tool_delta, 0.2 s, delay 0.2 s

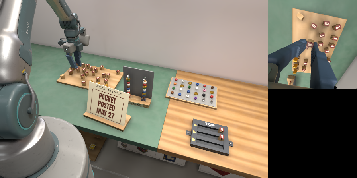R -307 595 907, 0 100 0, 42 0 91, 19. Base. Camera 686, 1 65 76, 100 -2 0

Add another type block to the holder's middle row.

R419468423499500499497 B500500500
